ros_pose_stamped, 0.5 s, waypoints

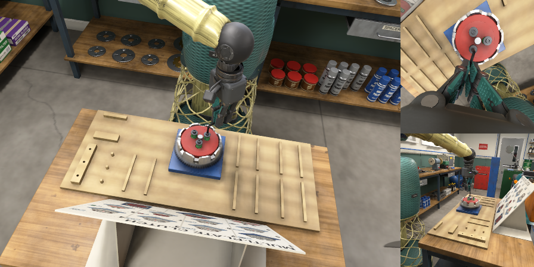R 617 83 149, 2 3 -100, -68 -73 -4, 4. Camera 1171 104 752, -62 -8 -78, -23 97 8
pose: {position: {x: 0.6166, y: 0.0834, z: 0.1490}, orientation: {x: -0.930, y: 0.367, z: -0.006, w: 0.017}}
gripper: {position: 0.0041}

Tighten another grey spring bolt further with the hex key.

pose: {position: {x: 0.6388, y: 0.0962, z: 0.1494}, orientation: {x: -0.777, y: 0.630, z: -0.012, w: 0.016}}
gripper: {position: 0.0001}
